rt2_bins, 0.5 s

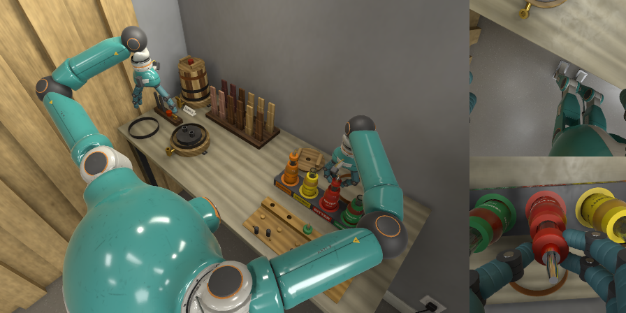R 575 -199 1000, 1 3 -100, 0 100 3, 20, tips 0 -18 144, 12 20 146, -12 17 146. L 305 399 1171, 0 0 -100, 42 -91 0, 126, tips 0 75 145, 12 -74 147, -12 -74 147. Base. Camera -46 -370 1726, 47 51 -72, 70 -72 -5

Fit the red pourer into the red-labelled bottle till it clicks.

0 128 128 135 128 128 128 244 128 128 128 128 128 128 128 128 128 128 128 128 128 128 128 0 128 128 128 128 128 128 128 128 128 128 128 128
